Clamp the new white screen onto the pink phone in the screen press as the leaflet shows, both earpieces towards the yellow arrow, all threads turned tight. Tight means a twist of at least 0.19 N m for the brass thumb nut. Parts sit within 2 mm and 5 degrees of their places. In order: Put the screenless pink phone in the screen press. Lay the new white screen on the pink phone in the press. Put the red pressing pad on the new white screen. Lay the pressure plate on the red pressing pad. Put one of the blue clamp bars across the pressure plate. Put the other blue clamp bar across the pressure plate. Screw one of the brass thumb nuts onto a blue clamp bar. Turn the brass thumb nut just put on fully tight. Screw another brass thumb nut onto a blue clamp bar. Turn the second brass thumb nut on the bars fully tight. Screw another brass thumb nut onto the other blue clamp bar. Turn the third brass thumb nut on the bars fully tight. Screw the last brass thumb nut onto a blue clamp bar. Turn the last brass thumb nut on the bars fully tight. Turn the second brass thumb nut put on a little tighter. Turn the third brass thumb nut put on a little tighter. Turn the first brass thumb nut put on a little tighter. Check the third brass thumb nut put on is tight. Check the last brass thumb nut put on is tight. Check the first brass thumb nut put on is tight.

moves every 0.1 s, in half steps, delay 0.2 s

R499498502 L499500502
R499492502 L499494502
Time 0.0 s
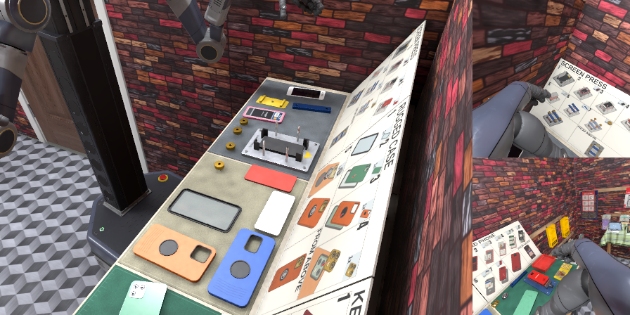C541 R401572350572564474482482403096t515488623i521606624m504606625r487607622l472604602e351617412 L540582499533560427409500459096t515512623i521394624m504394625r487393622l472396602e472624543

R499478502e501480498 L499480502e503480500
R498464503e500466503 L499464502e498464499
R498458503e502458504 L498456503e497458500
R498462503e502462504 L498462503e494462501
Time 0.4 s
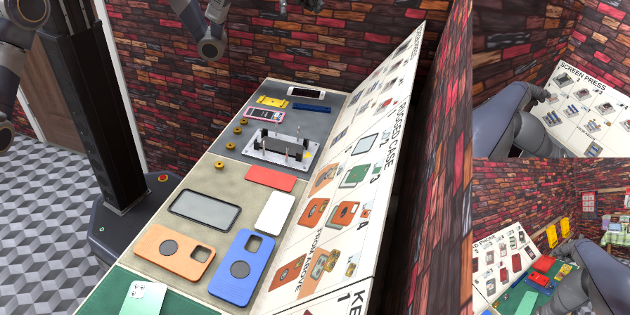C541 R401567350572564475482482403096t515488623i521606624m504606625r487607622l472604602e351613411 L540578498533560427409500459096t515512623i521394624m504394625r487393622l472396602e473620543

R499474502e502474504 L499474502e496472499
hold
hold
hold
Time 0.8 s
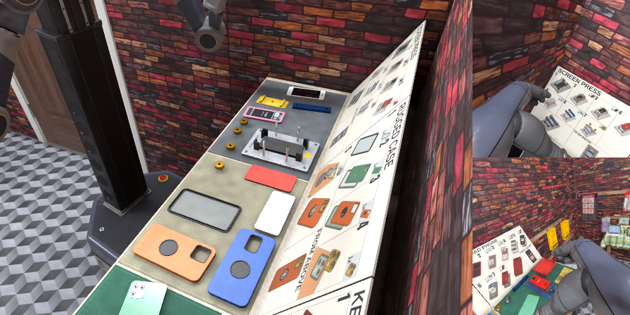C541 R401562350572564475482482403096t515488623i521606624m504606625r487607622l472604602e351607412 L540572499533560427409500459096t515512623i521394624m504394625r487393622l472396602e472614543

hold
hold
B501498501
B504491504
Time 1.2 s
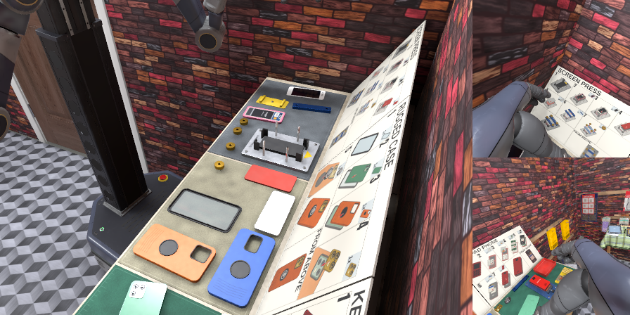C541 R401562350572564475482482403096t515488623i521606624m504606625r487607622l472604602e351607412 L540573499533560427409500459096t515512623i521394624m504394625r487393622l472396602e472614543

B508480509
B513468514
B518458519
B522450522
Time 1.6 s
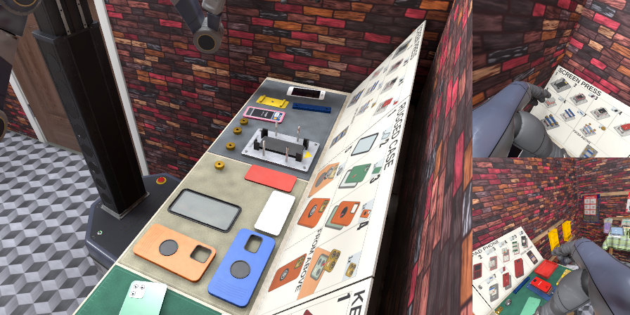C541 R404561343573564476485481403096t515488623i521606624m504606625r487607622l472604602e352607403 L539573495535559428410500456096t515512623i521394624m504394625r487393622l472396602e470614537

B524445524
B525443525
B525443526
B523446524
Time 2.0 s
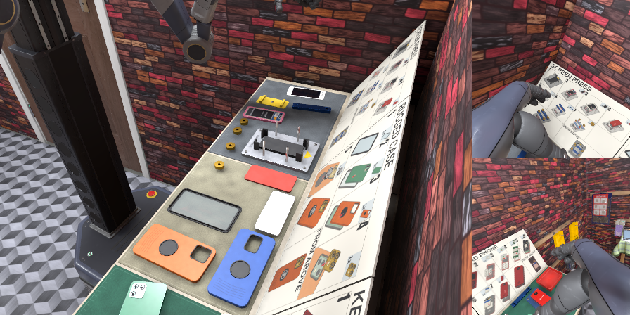C541 R410562318575564482492482402096t515488623i521606624m504606625r487607622l472604602e355607375 L534573479540560431413500450096t515512623i521394624m504394625r487393622l472396602e462614517

B521452522
B517460518
B513469514
B508480509
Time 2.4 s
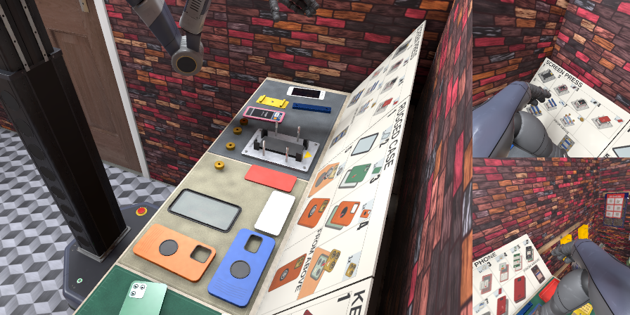C541 R418562296576564487498482402096t515488623i521606624m504606625r487607622l472604602e359607350 L531572465545560434417500444096t515512623i521394624m504394625r487393622l472396602e457614499

hold
R499494509
hold
hold
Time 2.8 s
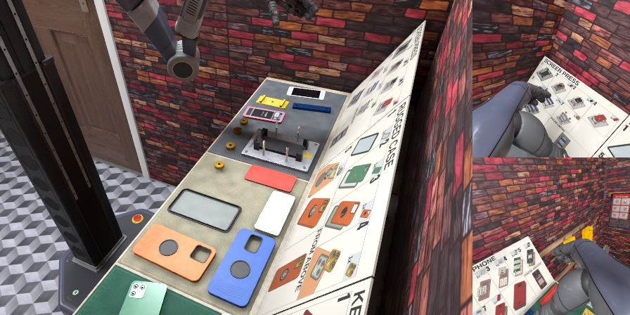C541 R420562292576564488500482402096t515488623i521606624m504606625r487607622l472604602e360607344 L530573463546560434418500443096t515512623i521394624m504394625r487393622l472396602e456614495

hold
hold
hold
hold
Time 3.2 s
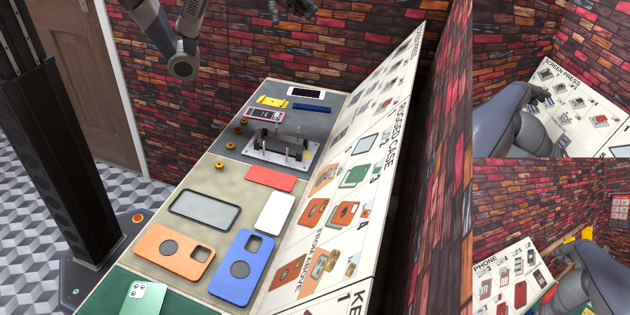C541 R421562292576564488500482402096t515488623i521606624m504606625r487607622l472604602e360607344 L531573463546560434418500443096t515512623i521394624m504394625r487393622l472396602e456614495

hold
Lm500501500
Li498500500m500515500r500508501l500501501
Li496500500m500547485r500538496l502520507
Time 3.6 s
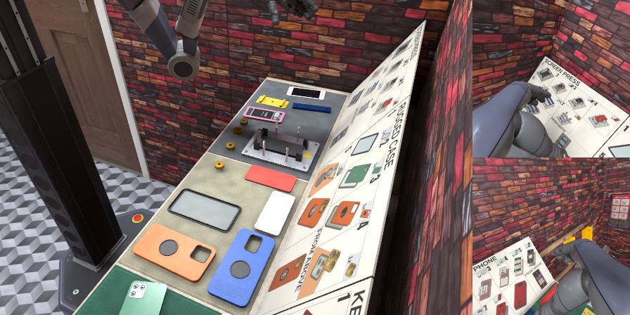C541 R421562292576564488500482402096t515488623i521606624m504606625r487607622l472604602e360607344 L530573464546560434418500443096t515512623i521394624m504394625r487393622l472396602e456614495

Li495500500m501556465r502563471l505552499
Li496500500m502544453r502555450l507563472
Lm502519463r502529450l505544452
Lr501507474l502515459
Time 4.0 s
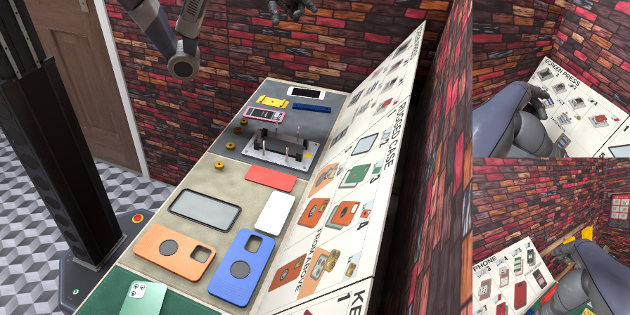C541 R421562292576564488500482402096t515488623i521606624m504606625r487607622l472604602e360607344 L530573463546560434418500443074t515512623i516395624m505451594r489454596l476446602e456614495

Lm501501494r501501494l500500480
Lr501500498
R505508511499496502500 L495514504502498501500t500492501i500513501m500500499r500499496l501500498
R516522526497490505500 L489538512507496505500t500488501i500517499
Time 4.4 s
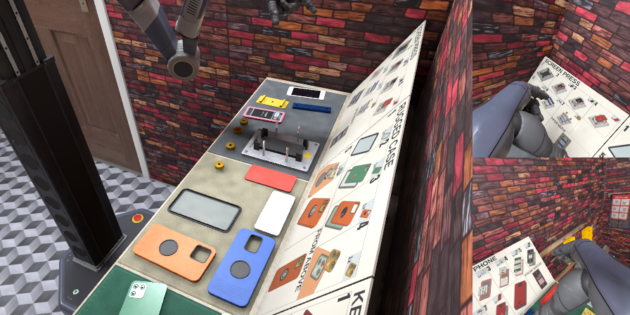C541 R421562292576564488500482402096t515488623i521606624m504606625r487607622l472604602e360607344 L530573463546560434418500443072t515512623i515395624m506456575r490461570l478461561e456614495

R526538543496482509500 L482562522511490508500t500487501i500515496
R537550555492472514500 L477580526518484513500t500489498i500511490
R541556560489464516500 L474590526523480519500t500489492i500505493
R542558561485456519500 L474592526527474524500i500504493
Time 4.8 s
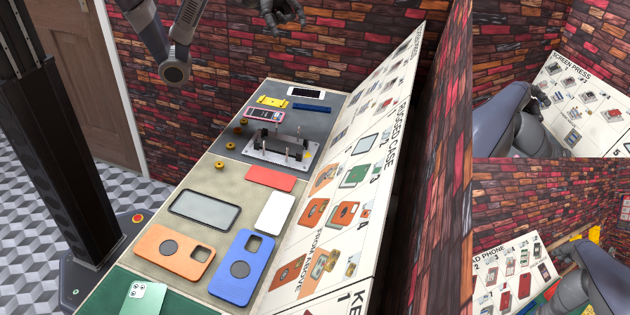C541 R426570300572569496514479403096t515488623i521606624m504606625r487607622l472604602e363612351 L527586467546568443422500437048t515498624i515414620m506456574r490460566l479461560e445619492

R539554559479450520500 L474594526528468519500t500497494
R537550555476448517500 L472594527527460507500t500498495i500500499
R533548550475446514500e502512528 L470594525527458504500t500496499i500503500m500500499r500500499l500500499
R532544549474446513500e500508522 L474594523521462515500t500498496i500500499m500501500r500500499l500499500
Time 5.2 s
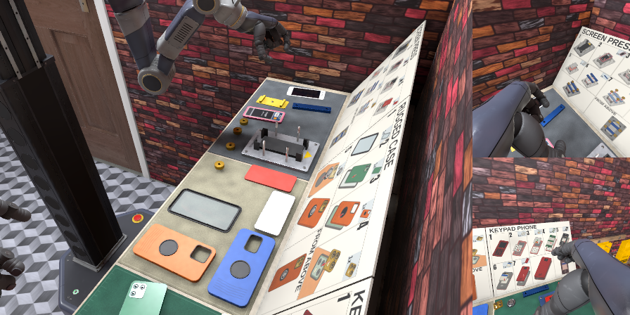C541 R435583314561579508550470419096t515488623i521606624m504606625r487607622l472604602e365617361 L522607474547583470439505421038t515490616i516418614m506456574r490460566l479461560e429623487

R531542546471446509500 L482596522517468531500t500498500i500503499l500500499
R533542547469446505500 L492598519514474549500t500496500i500504499m500500498r500500498l500500498
R533546550470446501500 L499598516512478557500t499501499i499499500m500499500r500500501l500500501
R534548553470446498500 L501596513510484558500r500500501l500500501
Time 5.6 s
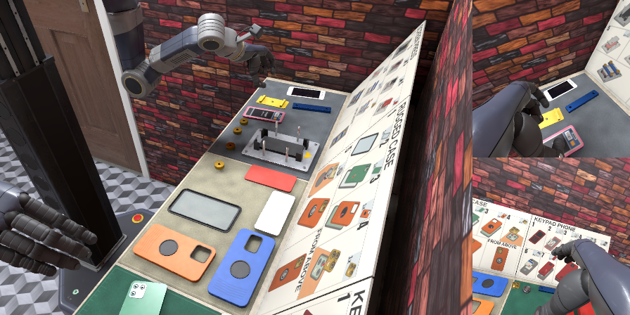C541 R442593324550585514580461454096t515488623i521606624m504606625r487607622l472604602e366619366 L517629479532594493459507409033t515487614i516421613m506457574r490460565l479461559e428623487

R533552557470448494500 L499584509508490545500t500503498m500500501e555490509
R534558560472450491500 L498566503504494522500
R534562560475456490500 L496542502501498508500
R533564557481462489500 L497516500
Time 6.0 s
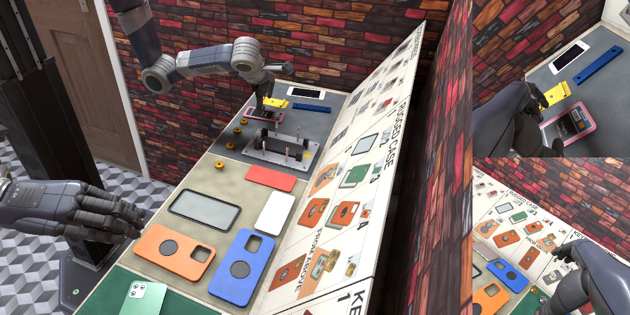C541 R450605336548587514588452498096t515488623i521606624m504606625r487607622l472604602e370622375 L516648481501600500466500406036t515488612i515418613m506456574r490460566l478461559e439621488

R528562547487472491500
R520554531490480493500
R510536517493488495500
hold
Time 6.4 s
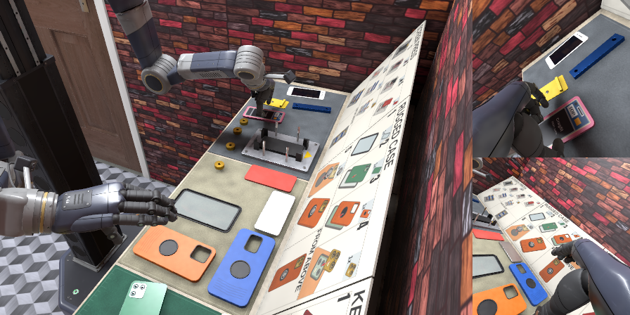C541 R456618346551585516582447523096t515488623i521606624m504606625r487607622l472604602e373623386 L516650481500600500466500406036t515488612i515418613m506456574r490460566l478461559e439621488

R497502500
hold
hold
L499500502
hold
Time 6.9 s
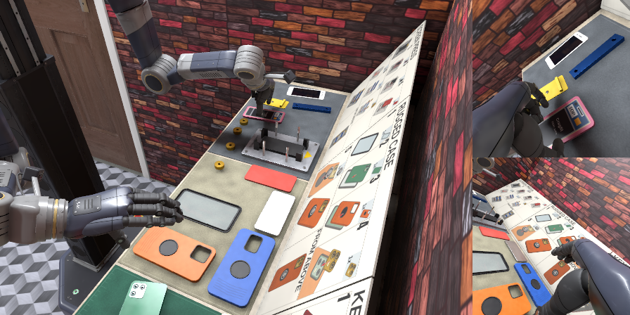C541 R457620347551585516581447525096t515488623i521606624m504606625r487607622l472604602e373623387 L516650481500600500466500406036t515488612i515418613m506456574r490460566l478461559e439621488

R497498500
hold
R497498500
R497498500
hold
L498500499
L498510499
L498522496498500499500
L500526497
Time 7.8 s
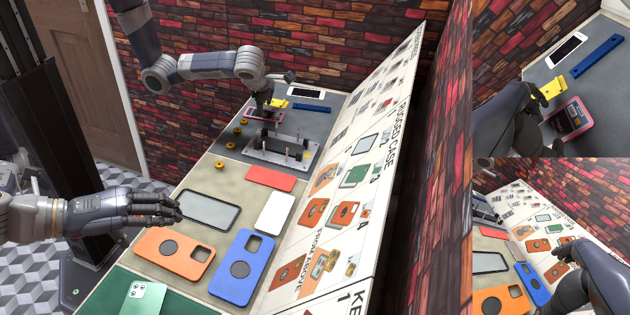C541 R457620347551585516581447525096t515488623i521606624m504606625r487607622l472604602e373623387 L516650481500600500466500406036t515488612i515418613m506456574r490460566l478461559e439621488

L498522499
hold
L497504500
hold
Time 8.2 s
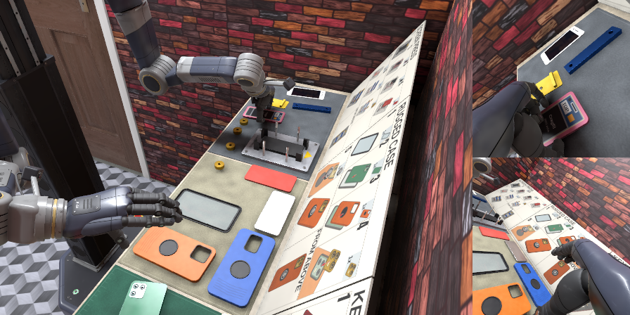C541 R456620347551585516581447525096t515488623i521606624m504606625r487607622l472604602e373623387 L516655480501600500466500406037t515489612i515418613m506456574r490460566l478461559e437622488

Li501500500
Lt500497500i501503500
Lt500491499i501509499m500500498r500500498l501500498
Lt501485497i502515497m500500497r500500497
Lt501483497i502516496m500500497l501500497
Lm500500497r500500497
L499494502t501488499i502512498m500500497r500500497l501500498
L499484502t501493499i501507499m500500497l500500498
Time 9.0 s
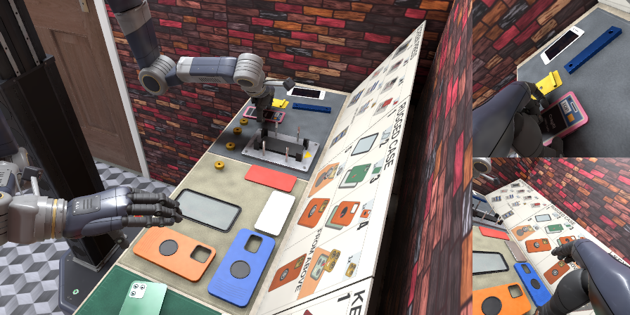C541 R457620347551585516581447525096t515488623i521606624m504606625r487607622l472604602e373623387 L516655480501600500466500406033t515486611i515420612m506456571r490460563l479461557e437622488

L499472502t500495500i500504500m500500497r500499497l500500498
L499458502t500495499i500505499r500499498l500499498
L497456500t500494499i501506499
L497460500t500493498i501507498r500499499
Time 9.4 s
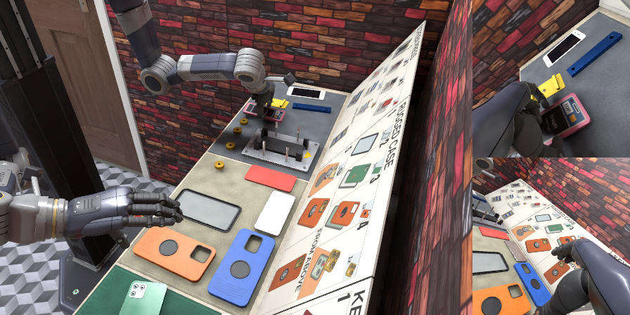C541 R457620347551585516581447525096t515488623i521606624m504606625r487607622l472604602e373623387 L516649480500600499466500406031t515485612i515421613m506456567r490460560l479460554e439621488

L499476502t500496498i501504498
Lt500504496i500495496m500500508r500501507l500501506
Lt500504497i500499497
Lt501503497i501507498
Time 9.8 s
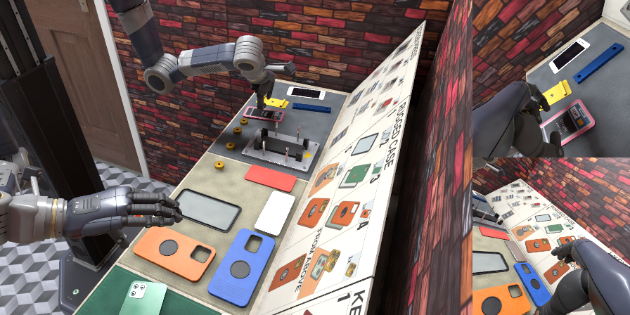C541 R457620347551585516581447525096t515488623i521606624m504606625r487607622l472604602e373623387 L516644481500600499466500406021t516479609i516428610m506456568r490459560l479460554e441621488

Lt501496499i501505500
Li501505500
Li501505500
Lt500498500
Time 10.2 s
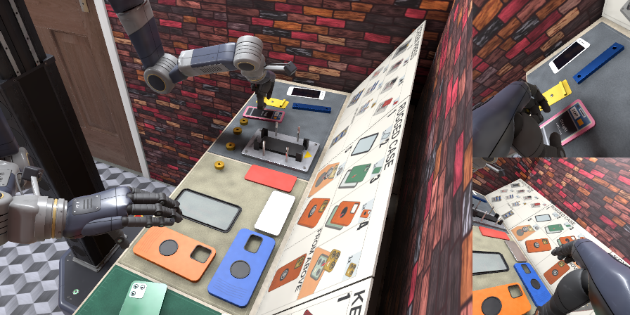C541 R457620347551585516581447525096t515488623i521606624m504606625r487607622l472604602e373623387 L516644481500600500466500406020t516479606i517431608m506456575r490460566l479461560e441621488

Lt500498500i500505500
Lt500503500i499491500
Lt498511505i497482505
Lt498512506
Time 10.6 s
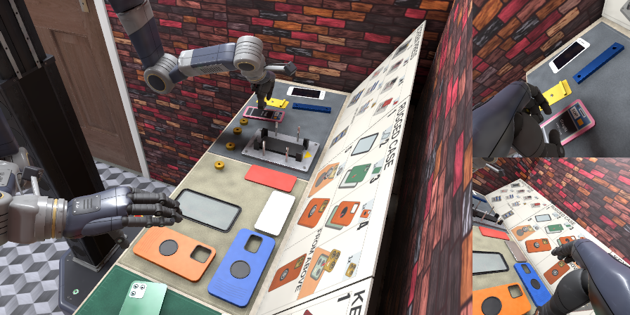C541 R457620347551585516581447525096t515488623i521606624m504606625r487607622l472604602e373623387 L516644481500600500466500406016t517477606i518435608m506456575r490460566l479461560e441621488

hold
hold
hold
L499502502
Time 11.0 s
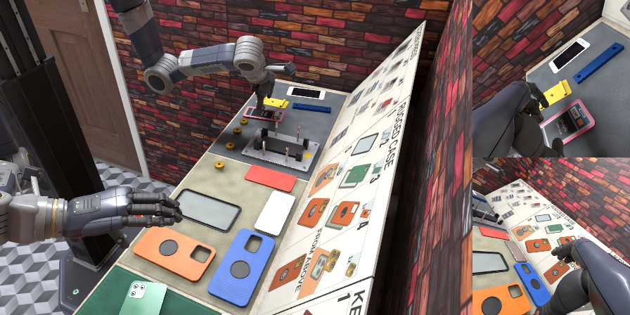C541 R457620347551585516581447525096t515488623i521606624m504606625r487607622l472604602e373623387 L516644481500600500466500406036t515489612i515418613m506456575r490460566l479461560e441621488

L499512502
L497522500
L497524500
L497520500
L499512502
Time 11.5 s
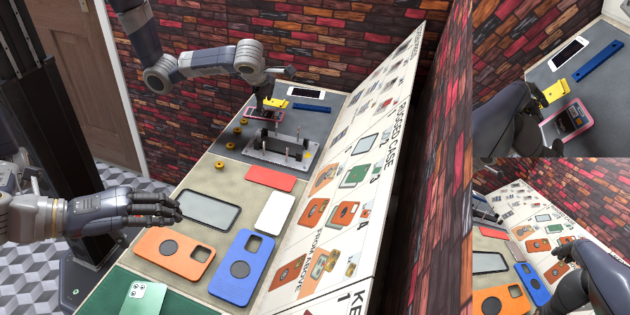C541 R457620347551585516581447525096t515488623i521606624m504606625r487607622l472604602e373623387 L516648481500600500466500406036t515489612i515418613m506456575r490460566l479461560e439621488

hold
hold
L498498499
hold
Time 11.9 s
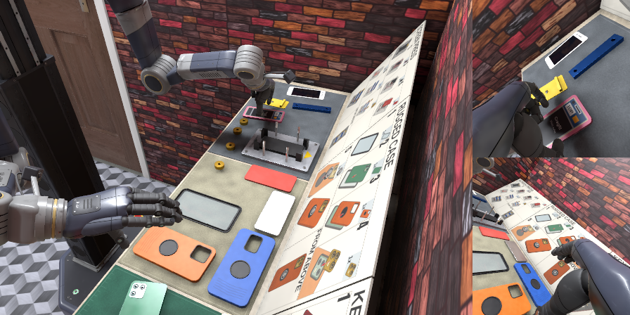C541 R457620347551585516581447525096t515488623i521606624m504606625r487607622l472604602e373623387 L516650481500600500466500406036t515489612i515418613m506456575r490460566l479461560e438622488

hold
L497498500502500501500
hold
L497498500500500500500
hold
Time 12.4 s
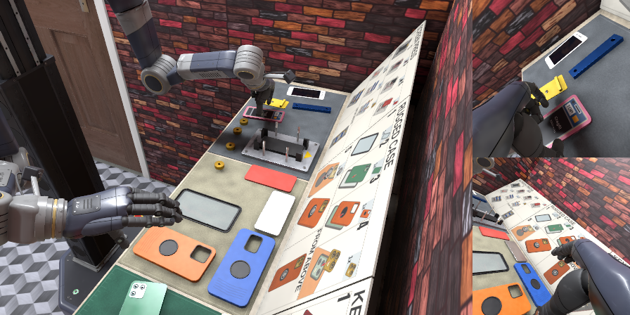C541 R457620347551585516581447525096t515488623i521606624m504606625r487607622l472604602e373623387 L516650480500600500466500406036t515489612i515418613m506456575r490460566l479461560e439621487

hold
L500512503500496500500
L501524506500492500500
L499526504
L499522502
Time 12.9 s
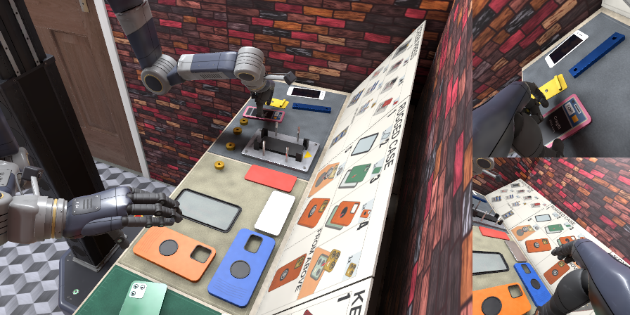C541 R457620347551585516581447525096t515488623i521606624m504606625r487607622l472604602e373623387 L516652481500600500469500405036t515489612i515418613m506456575r490460566l479461560e439621487

L499514502
Lt501499500
hold
hold
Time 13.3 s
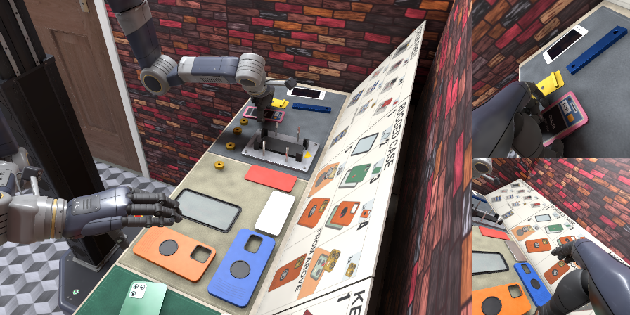C541 R456620347551584516581447525096t515488623i521606624m504606625r487607622l472604602e373623387 L516655481500600500469500405037t514489612i515418613m506456575r490460566l479461560e438622487

Li501505495
hold
Lt501499500i500501501
Lt501494499i500502503m500500498r500499498l500500499
L499498502m500500497l500500498
L499490502t501493498i501505499r500500497
L499476502m500500497r500500497l501500498
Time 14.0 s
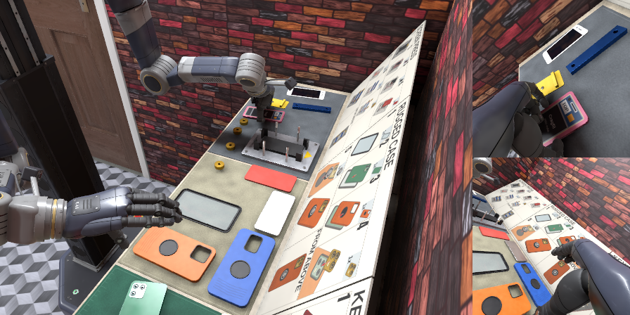C541 R457620347551585516581447525096t515488623i521606624m504606625r487607622l472604602e373623387 L516655481500600500469500405035t515488611i515420612m506456573r490459565l478461559e438622487

L498462503t500496499
L497456500t500496499i500504499m500500498l500500498
L497456500t500495499i500505499r500499499
L499466502t500494499i500506498m500500498r500499498l500499498
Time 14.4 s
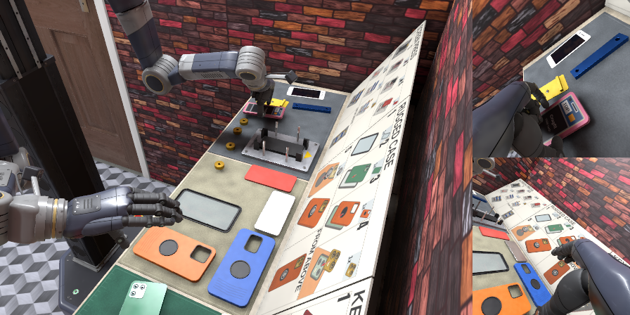C541 R457620347551585516581447525096t515488623i521606624m504606625r487607622l472604602e373623387 L516649481500600500470500405032t515485611i516421612m506456570r490460562l479461557e439621487

L499484502i501507498
Lt500493499m500500498
Lt500492498i501508498m500500498r499500499l500500499
Lt500491498i501509498r499500498
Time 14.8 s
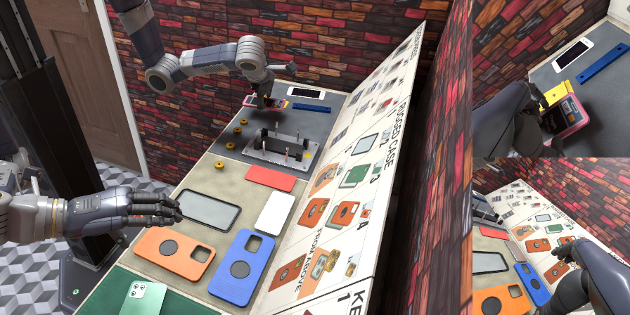C541 R457620347551585516581447525096t515488623i521606624m504606625r487607622l472604602e373623387 L516644481500600500470500405032t515486611i515421611m506456568r490459561l479460555e442621487

hold
Lt500489498i501510497m500500499r500499498l500499499
hold
L499498502t501488498i502512497m500499498l501499499
hold
Lt501486497i502513496m500499498r500499498l500500499
hold
L498494499
L501472496
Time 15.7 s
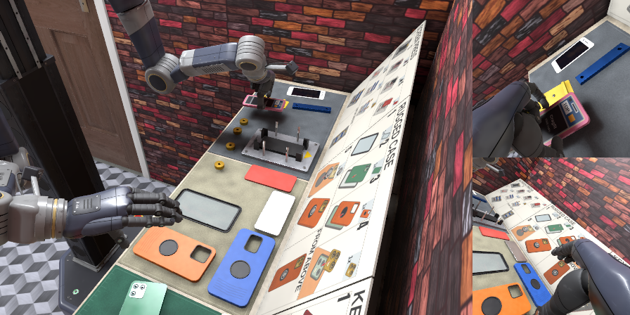C541 R457620347551585516581447525096t515488623i521606624m504606625r487607622l472604602e373623387 L516644481500600500469500405033t515486611i516421611m506455564r490457557l478459552e442621487

L502450490500502500500i502514496m500500499l500499499
L503448478500504500500e524492476
L506456467e514496441
L506462460500502500500e507496424
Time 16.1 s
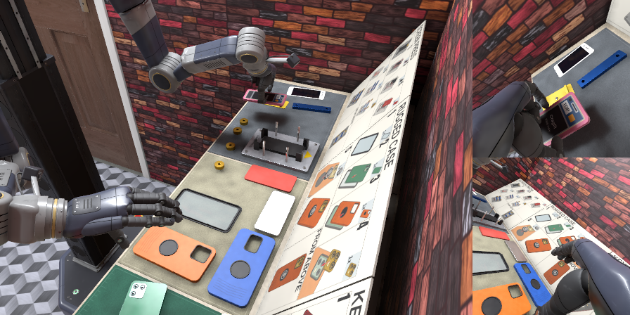C541 R457620347551585516581447525096t515488623i521606624m504606625r487607622l472604602e373623387 L517636479500600500468500405033t515486611i516421611m506455563r490457556l478458551e446619485

L506468446500506500500e508490425
L511474425500508500500e513484429
L517484412501508498500e519480438
L518494408501508498500e521478449
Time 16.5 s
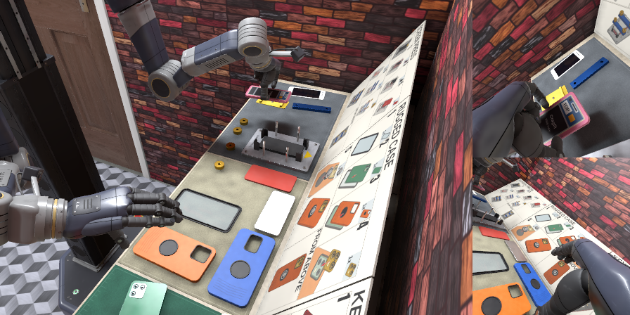C541 R457620347551585516581447525096t515488623i521606624m504606625r487607622l472604602e373623387 L519629466500600500464500407033t515486611i516421611m506455563r490457556l478458551e448617469

L518502408500508500500
L517506409498508499500
L513522422
L510544441498504499500
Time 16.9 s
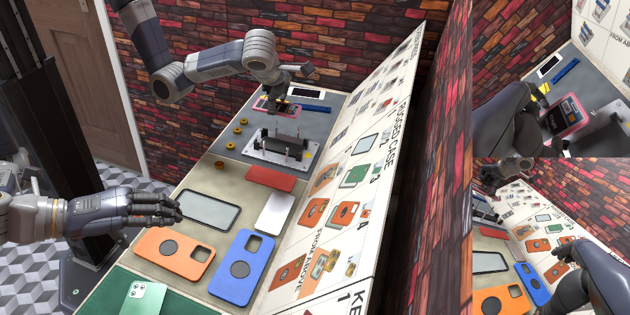C541 R457620347551585516581447525096t515488623i521606624m504606625r487607622l472604602e374623387 L524629446501600501459501409033t515486611i516421611m506455563r490457556l478458551e453612459

L506554467
L502552490
L498536499
L498514503
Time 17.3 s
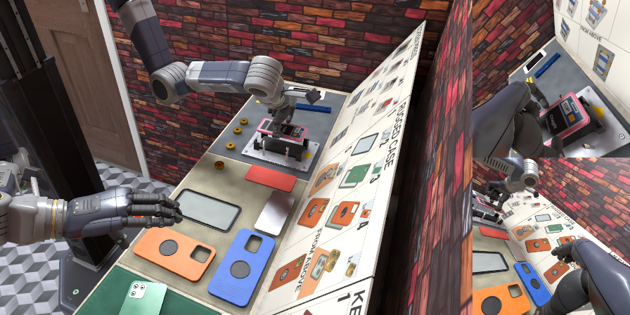C541 R457620347551585516581447525096t515488623i521606624m504606625r487607622l472604602e374623387 L525639437501600500458501409033t515486611i516421611m506455563r490457556l478458551e453611456

hold
hold
hold
hold
L499508502502500501500
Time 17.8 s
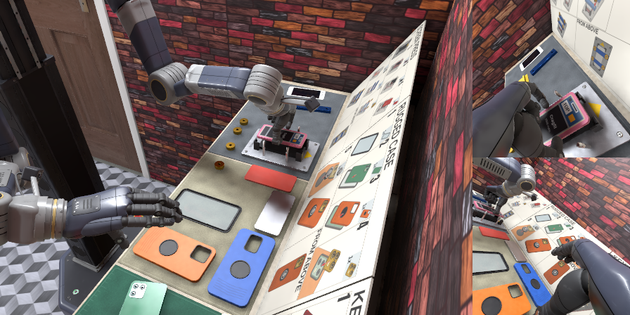C541 R457620347551585516581447525096t515488623i521606624m504606625r487607622l472604602e374623387 L525642437501600500457500410033t515486611i516421611m506455563r490457556l478458551e452612457

L497518500500500503500
L498520499
L499518502
L499520502
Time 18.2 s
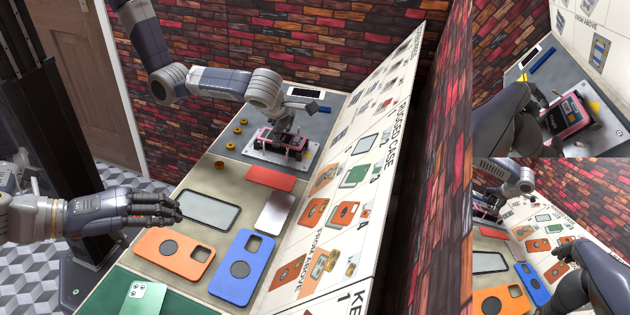C541 R457620347551585516581447525096t515488623i521606624m504606625r487607622l472604602e374623387 L525645437500600500457500409033t515486611i516421611m506455563r490457556l478458551e451612457

L499520502
L499512502
hold
hold
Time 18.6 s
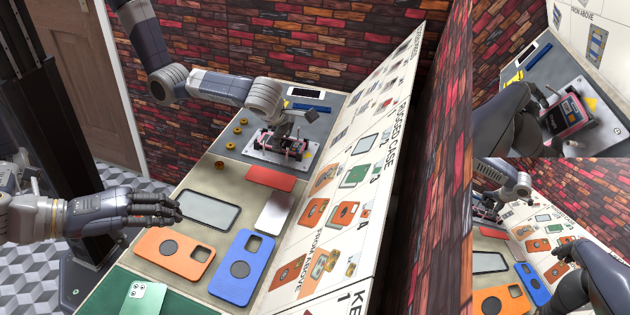C541 R457620347551585516581447525096t515488623i521606624m504606625r487607622l472604602e374623387 L525649437500600500457500410033t515486611i516421611m506455563r490457556l478458551e451613457

hold
Lt500493499i501507498
L499500502t499500500i500501500
Lt500502503i500498503
Lt500502504i500497505
Lt501504507i500494508m500500501r500500501l500500501
Lt500507510i500496509m500501505r500502503l501502503
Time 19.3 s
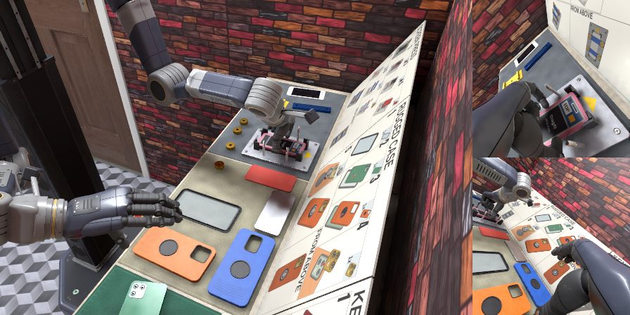C541 R457620347551585516581447525096t515488623i521606624m504606625r487607622l472604602e374623387 L525649437500600500457500410034t515487612i516420613m506455563r490457556l478458551e451613458

Lt500507508i500496506m500500506r500501503l501503504
Lt500504504i500497503m500500506r500502506l501501504
Lm500500506r500501505l500500502
Lm500501505r500500504l500500502
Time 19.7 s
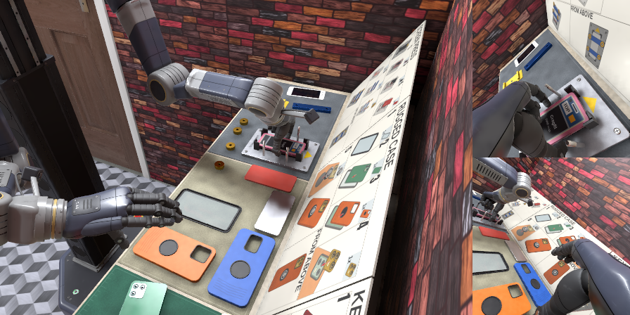C541 R457620347551585516581447525096t515488623i521606624m504606625r487607622l472604602e374623387 L525649437500600500457500410045t515494622i515414622m506455568r490458559l478460554e451613458

L497488500t500501500m500501504r500500502l500500502
L499468502r500500502
L499450502t499501500l500500502
L499442502r500500502
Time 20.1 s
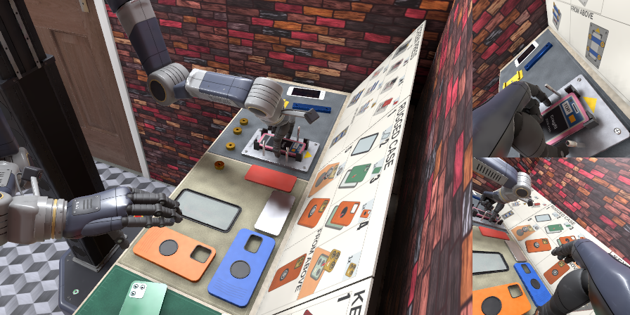C541 R457620347551585516581447525096t515488623i521606624m504606625r487607622l472604602e374623387 L525648437500600500458500409045t515495622i515412623m506456574r490459564l478460557e451612457

L499444502l501500501
L499452502l501500501
L499468502l501501501
L499486502
